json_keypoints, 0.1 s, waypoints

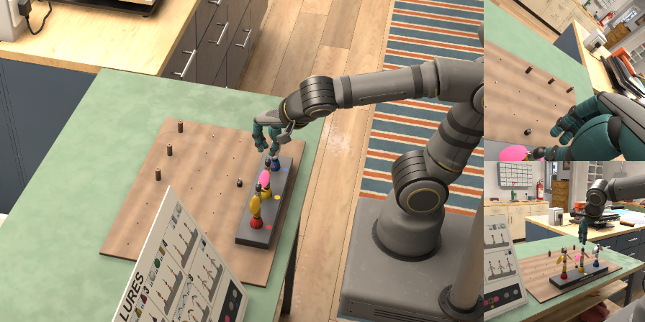R 371 15 163, 0 0 -100, 84 -54 0, 11, tips 12 27 105, 20 50 106, 5 51 106. Base. Camera 171 1218 1232, 15 -72 -67, -97 -23 3
{"arm": {"points": [371.5, 15.3, 282.7, 358.1, 23.4, 162.7, 384.3, 6.5, 162.7], "thumb": [12.4, 26.9, 105.1], "index": [20.4, 50.0, 105.9], "middle": [5.0, 51.5, 105.5]}, "base": [0.0, 0.0, 0.000]}

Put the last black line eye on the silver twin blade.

{"arm": {"points": [395.2, 1.9, 290.9, 378.7, 15.8, 170.9, 411.5, -12.9, 170.9], "thumb": [12.4, 21.0, 105.0], "index": [20.3, 58.0, 105.9], "middle": [5.0, 57.6, 105.5]}, "base": [-0.1, 0.4, 0.000]}
